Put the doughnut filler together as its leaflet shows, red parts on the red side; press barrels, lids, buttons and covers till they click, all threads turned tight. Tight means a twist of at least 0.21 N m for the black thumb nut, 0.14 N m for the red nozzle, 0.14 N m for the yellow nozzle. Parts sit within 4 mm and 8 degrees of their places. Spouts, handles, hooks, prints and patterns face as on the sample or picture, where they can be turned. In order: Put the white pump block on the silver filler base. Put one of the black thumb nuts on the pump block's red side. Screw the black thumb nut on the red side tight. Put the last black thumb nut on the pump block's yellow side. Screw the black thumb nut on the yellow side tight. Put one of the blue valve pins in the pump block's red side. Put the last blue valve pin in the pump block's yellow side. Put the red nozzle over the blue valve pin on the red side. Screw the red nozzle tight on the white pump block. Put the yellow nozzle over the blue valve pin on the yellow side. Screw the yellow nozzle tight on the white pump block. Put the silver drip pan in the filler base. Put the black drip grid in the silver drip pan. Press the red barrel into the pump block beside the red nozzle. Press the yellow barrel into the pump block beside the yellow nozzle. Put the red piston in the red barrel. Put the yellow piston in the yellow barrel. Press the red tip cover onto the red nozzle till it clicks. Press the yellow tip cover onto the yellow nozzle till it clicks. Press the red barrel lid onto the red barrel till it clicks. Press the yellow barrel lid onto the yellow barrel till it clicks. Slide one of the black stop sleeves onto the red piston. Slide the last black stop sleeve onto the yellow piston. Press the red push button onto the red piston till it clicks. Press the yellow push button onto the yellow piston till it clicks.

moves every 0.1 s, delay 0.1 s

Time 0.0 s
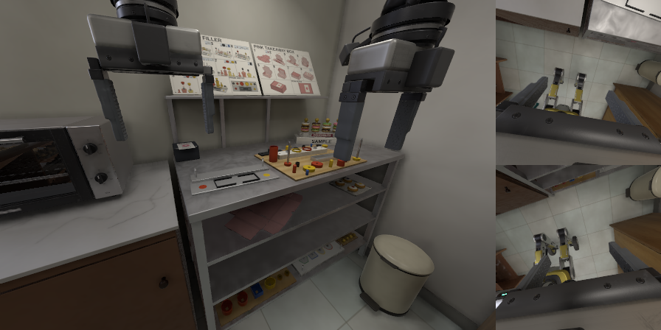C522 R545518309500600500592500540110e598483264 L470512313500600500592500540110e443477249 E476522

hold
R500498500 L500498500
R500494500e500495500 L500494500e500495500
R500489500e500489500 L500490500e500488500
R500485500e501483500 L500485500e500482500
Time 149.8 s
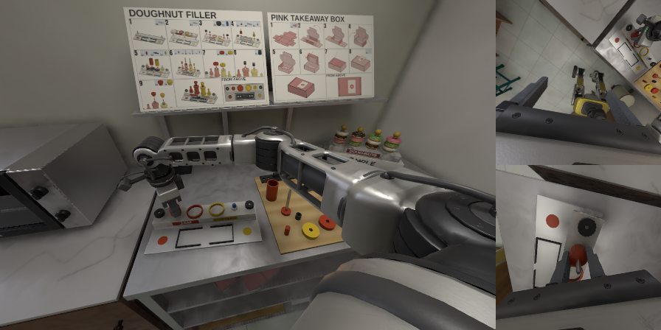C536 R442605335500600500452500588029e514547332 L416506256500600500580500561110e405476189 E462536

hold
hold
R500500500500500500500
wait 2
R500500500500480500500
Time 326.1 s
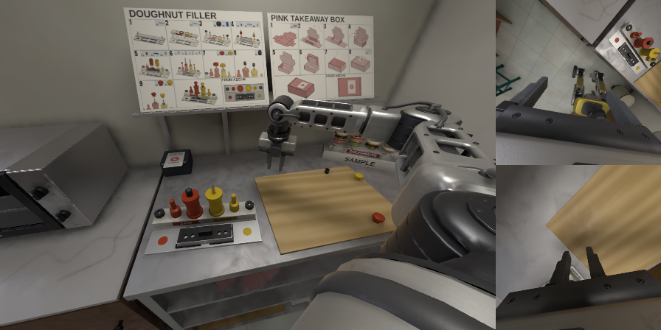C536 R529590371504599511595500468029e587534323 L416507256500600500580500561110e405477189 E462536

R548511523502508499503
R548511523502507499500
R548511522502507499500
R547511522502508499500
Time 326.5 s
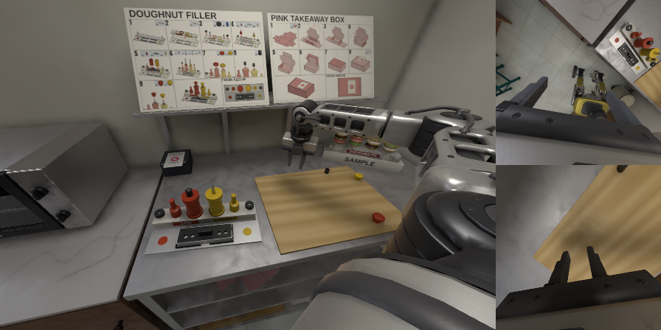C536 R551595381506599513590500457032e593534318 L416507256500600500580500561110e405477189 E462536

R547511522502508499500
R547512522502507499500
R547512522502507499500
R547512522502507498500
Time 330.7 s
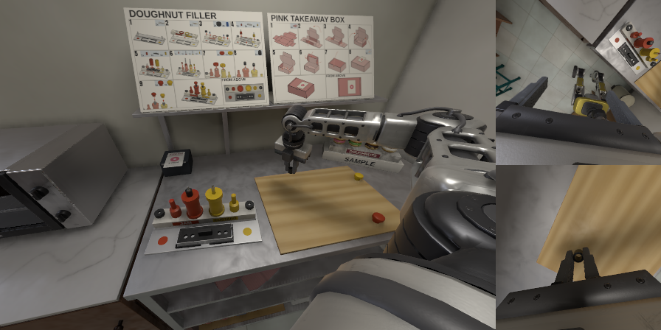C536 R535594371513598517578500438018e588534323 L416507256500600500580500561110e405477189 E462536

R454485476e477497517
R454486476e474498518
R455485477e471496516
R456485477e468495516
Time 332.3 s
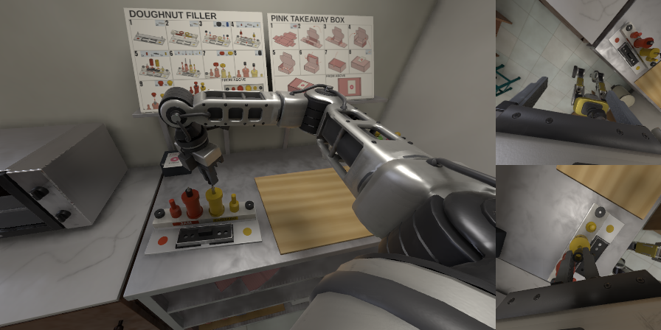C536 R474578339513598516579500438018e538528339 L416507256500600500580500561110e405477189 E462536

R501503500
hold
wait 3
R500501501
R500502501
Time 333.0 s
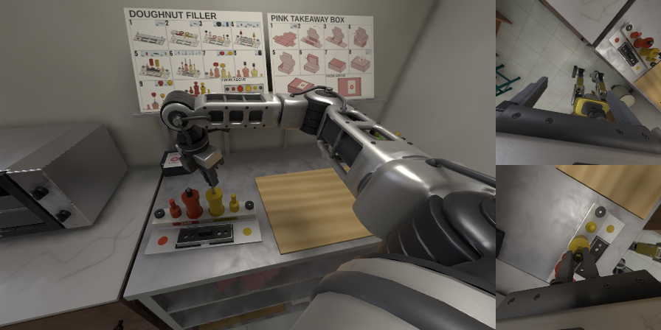C536 R474578339513598516579500438018e539529339 L416507256500600500580500561110e405477189 E462536

R500507500
R500511500
R500510500
R500507500
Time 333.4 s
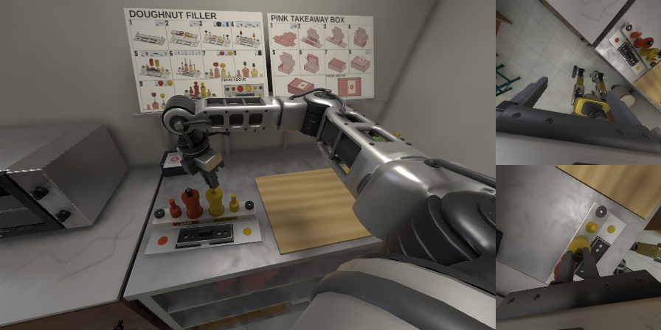C536 R474582339513598516579500438018e539530339 L416507256500600500580500561110e405477189 E462536

R500504500
hold
hold
R500501500
R500502500
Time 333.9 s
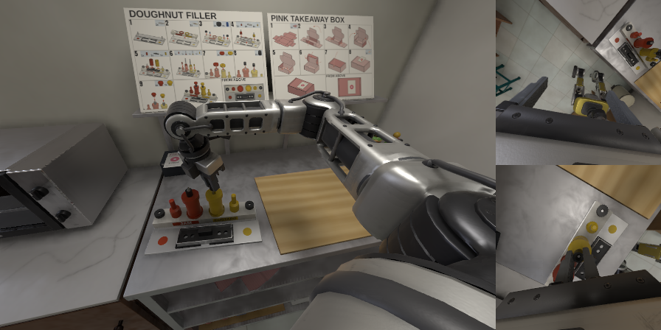C536 R474583339513598516579500438018e539531339 L416507256500600500580500561110e405477189 E462536

R500507500
R500511500
R500511500
R500508500
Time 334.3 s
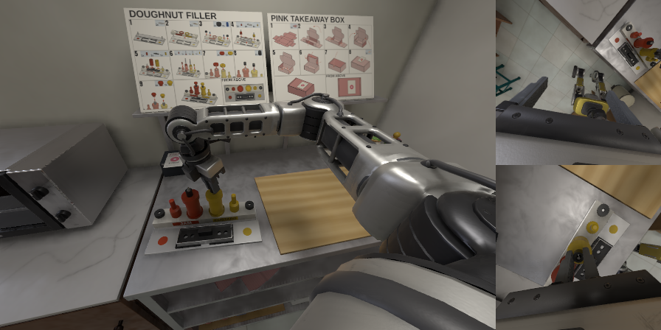C536 R474587339513598516578500438018e539533339 L416507256500600500580500561110e405477189 E462536

R500505500
hold
hold
R500500500
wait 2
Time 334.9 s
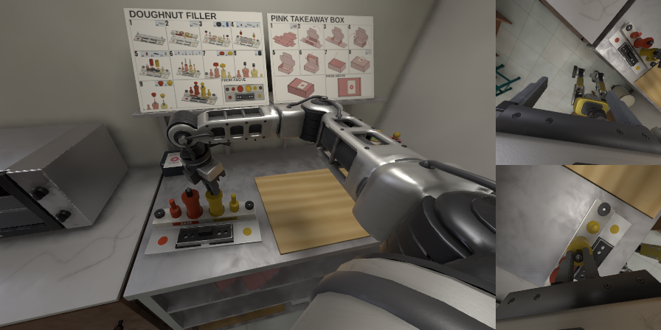C536 R474588339513598516579500438018e539533339 L416507256500600500580500561110e405477189 E462536

hold
R500500501500500500512
hold
R500500500
hold
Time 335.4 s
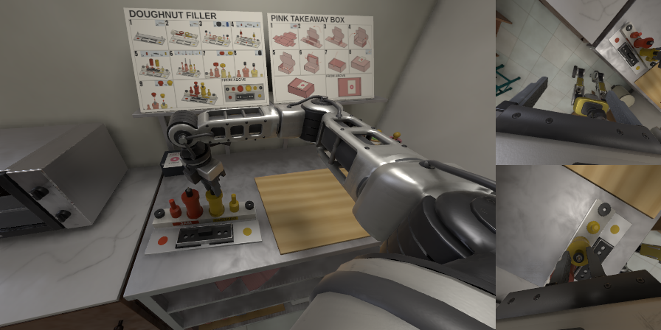C536 R474588339513598516578500438030e539533339 L416507256500600500580500561110e405477189 E462536

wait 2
R500491500
R503480499500500501500
R512474499499500501500
R522475499498500501500
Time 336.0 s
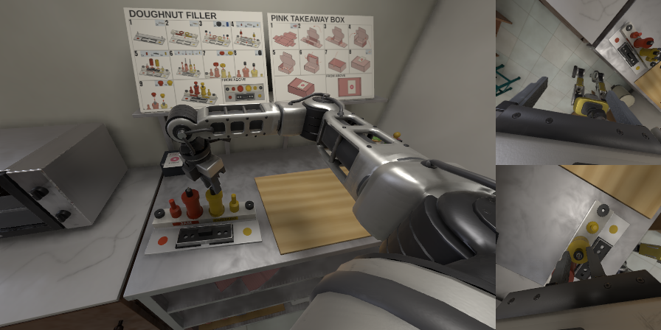C536 R475582339512598516578500438030e542530339 L416507256500600500580500561110e405477189 E462536

R532484499498500501500
R539494499498500501503
R544504498498500501500
R547509498498500501500
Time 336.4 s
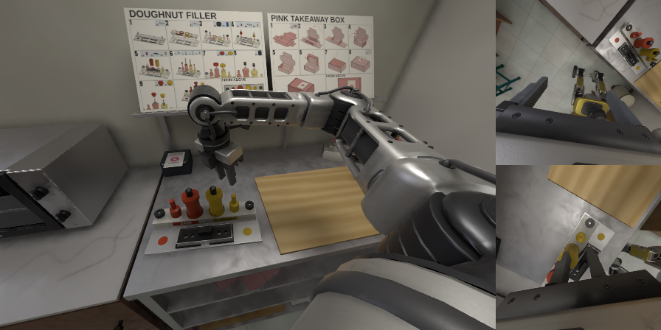C536 R490577339510599513579500438033e559530337 L416507256500600500580500561110e405477189 E462536

R549511499498500501500
R551511499
R552512498498500501500
R552512498498500501504
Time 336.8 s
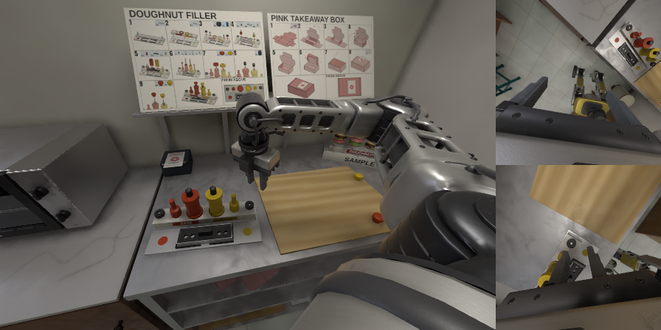C536 R512581338509599511579500438033e582532327 L416507256500600500580500561110e405477189 E462536

R553512498498501501500
R552512499498501501500
R552512499498500501500
R553512499498500501503
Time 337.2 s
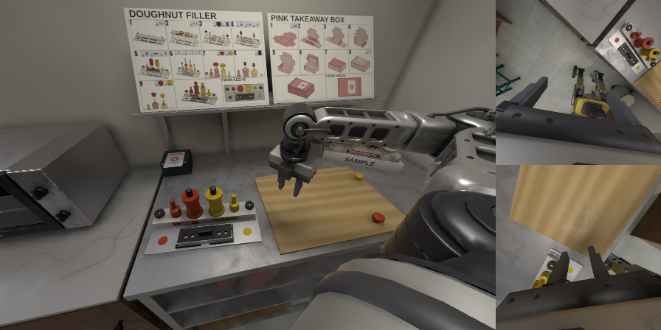C536 R535587337506599508578500438037e602532308 L416507256500600500580500561110e405477189 E462536

R553512498499500501500e530499450
R552512498499500501500e524501451
R551511499498500501500
R551511499498500501503
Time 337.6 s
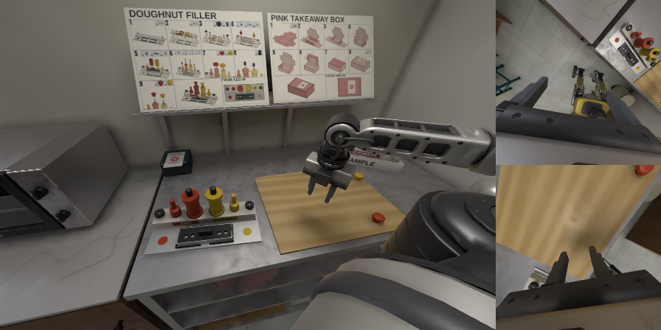C536 R558592336504600506578501438040e613532286 L416507256500600500580500561110e405477189 E462536

R551512498498500501500
R551512498e506498467
R551512499499500501500e504500471
R551512499498500501503e502500479
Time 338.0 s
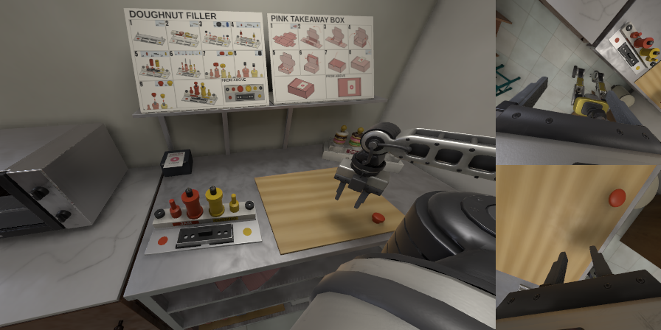C536 R581597336502600503578500438043e616530271 L416507256500600500580500561110e405477189 E462536

R551513498498500501500e501500484
R548514499499500501500e501503487
R538516499499500501500
R527517499
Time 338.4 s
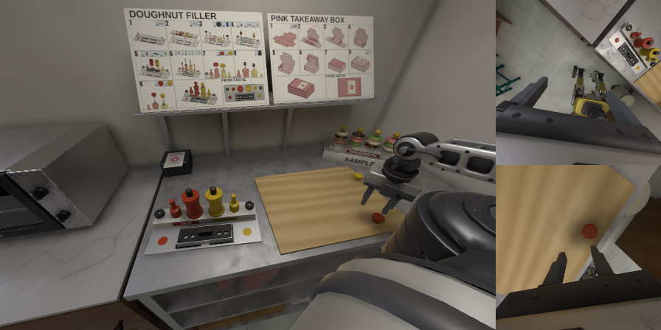C536 R602604335500600501578501438046e616532266 L416507256500600500580500561110e405477189 E462536

R514513500
R504507500
hold
hold
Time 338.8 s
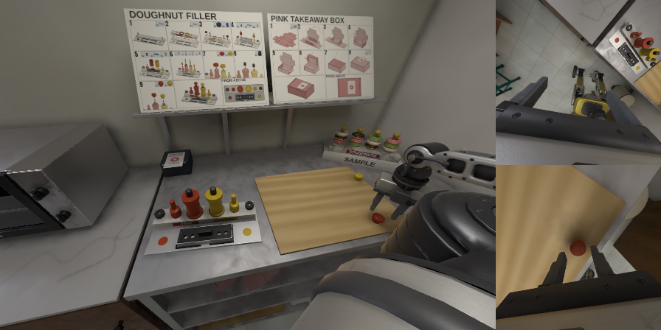C536 R607609334500600500578500438046e616532266 L416507256500600500580500561110e405477189 E462536

hold
R499506501
R499512501
R500515501
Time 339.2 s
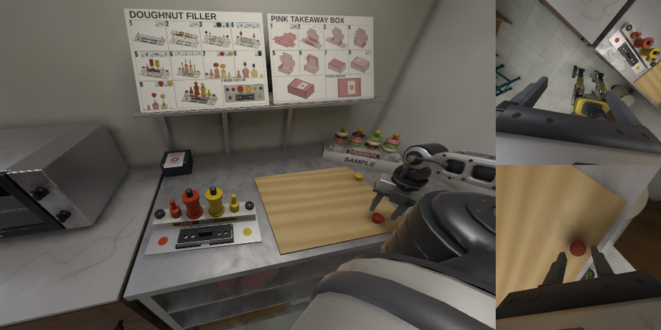C536 R607610335500600500578500438046e616532267 L416507256500600500580500561110e405477189 E462536

R500515500
R500511499
R500506500
hold
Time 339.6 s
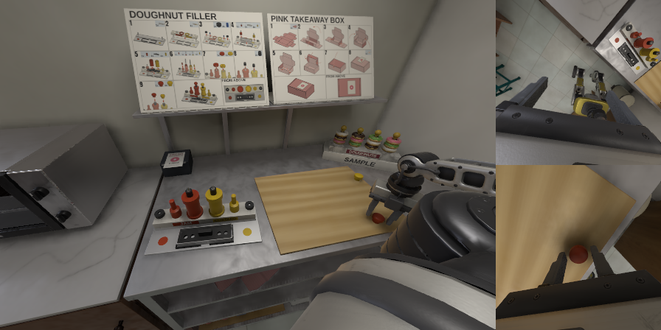C536 R607616335500600500578500438046e616533269 L416507256500600500580500561110e405477189 E462536

hold
R500500500500500500460
R500500500500500500460
R500500500500500500460
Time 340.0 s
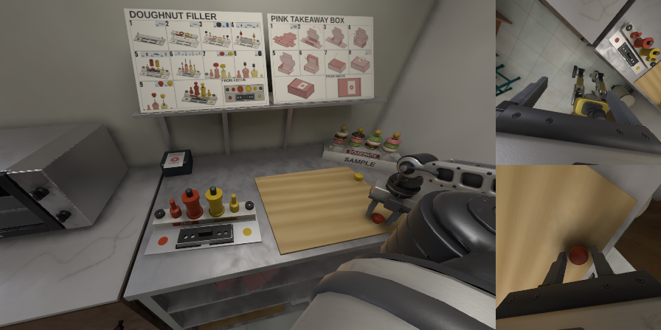C536 R607616335500600500578500438033e616533269 L416507256500600500580500561110e405477189 E462536

R500500500499500500490
R500500500500500500490
R500500500500500500490
hold
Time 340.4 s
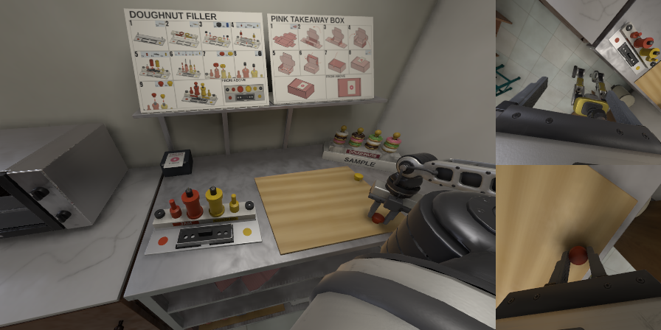C536 R607616335500600500578500438032e616533269 L416507256500600500580500561110e405477189 E462536

hold
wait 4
R494492500500499500500e501500497
R485484500500497500500e501500496
R470481500500495500500
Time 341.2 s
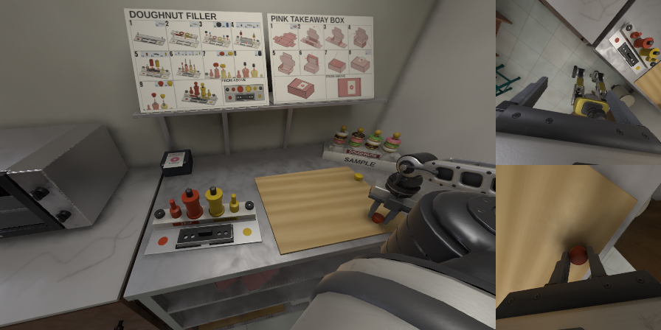C536 R605613335500600500579500439032e616533268 L416507256500600500580500561110e405477189 E462536

R457481501500494500500
R451483501500493500500
R449484501500493500500e498502518
R449484500500493500500
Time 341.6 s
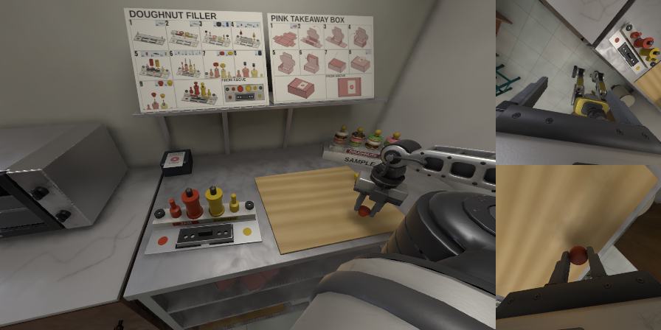C536 R587606335500600500584500447032e616531273 L416507256500600500580500561110e405476189 E462536

R449484501500492500500
R449485500499492501500
R449485501499493501500
R448485501500493500500
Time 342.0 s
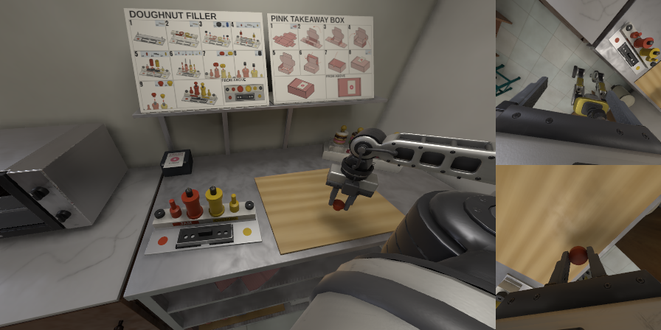C536 R564599335500600500590500457032e613532287 L416507256500600500580500561110e405477189 E462536

R448484500500492500500
R448484500500492501500
R448485501500493501500
R447485501500493500500
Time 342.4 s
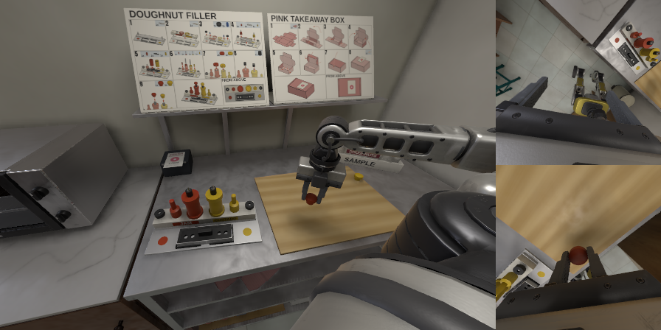C536 R541592336500600500594500467032e604532306 L416507256500600500580500561110e405477189 E462536

R447484501500493500500
R448484501500493500500
R448485500500492501500e457495537 Le500500501
R448485501500492501500e455491532
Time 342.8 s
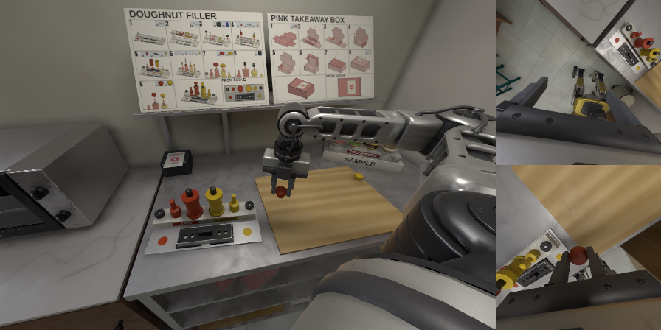C536 R518585336501600500597499478032e586532324 L416507256500600500580500561110e405477189 E462536

R449485501500493500500
R451486500500493500500
R453487500500492501500
R454487501500492501500
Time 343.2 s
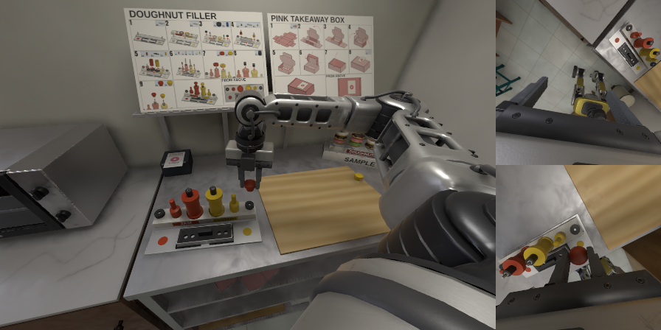C536 R496578336501600500599499489032e565529335 L416507256500600500580500561110e405477189 E462536

R454488501500493500500
R454489501500493500500
R454491500500493501500
R454493500501492501500
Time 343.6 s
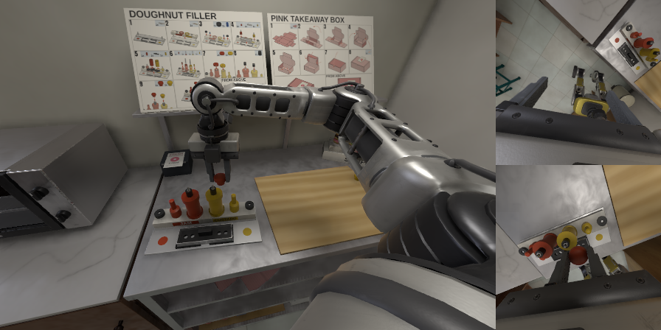C536 R476573337501600499600499500032e545526338 L416507256500600500580500561110e405477189 E462536

R455496501501493500500
R464502501500494500500
R476509500500496501500
R489511500500498501500
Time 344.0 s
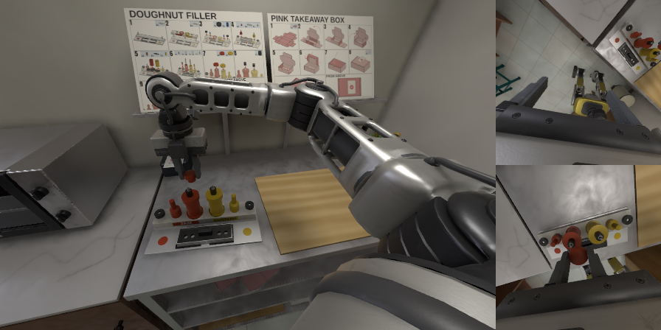C536 R458573337501600500599499510032e529526337 L416507256500600500580500561110e405477189 E462536

R497509501
R500507501
R500505500
hold
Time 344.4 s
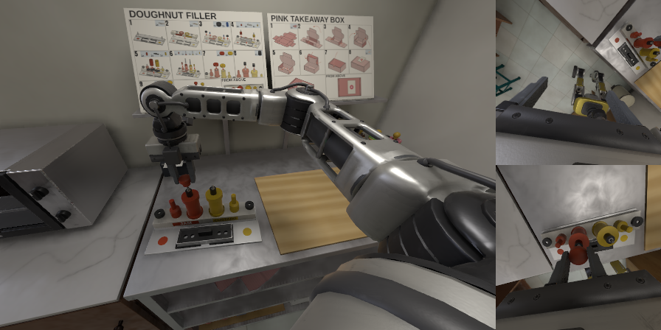C536 R456577337500600500599500511032e528528337 L416507256500600500580500561110e405477189 E462536

R500501499
hold
hold
hold
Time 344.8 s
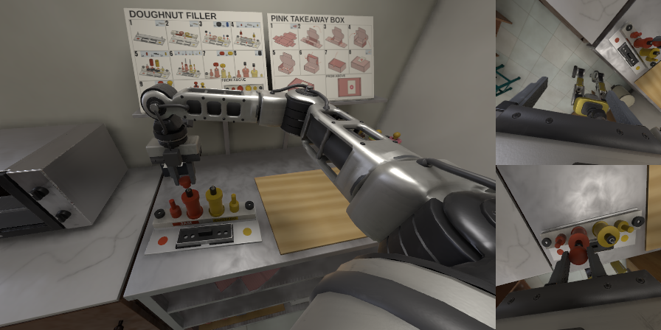C536 R456577337500600500599500511032e528528337 L416507256500600500580500561110e405477189 E462536

R500501500
R501502500
R501504500
R500506500
R500508500
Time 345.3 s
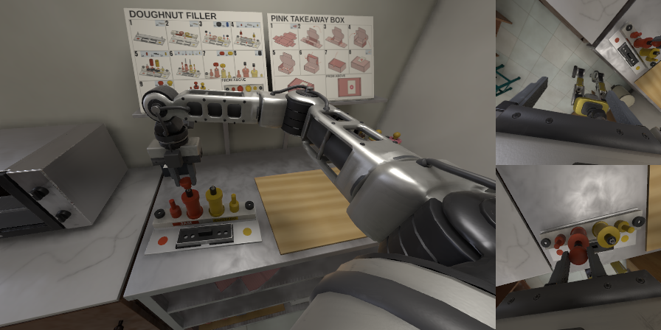C536 R457579337500600500599500511032e529529337 L416507256500600500580500561110e405477189 E462536

R500509500e500500500
R500510500
R500510500
R500514500
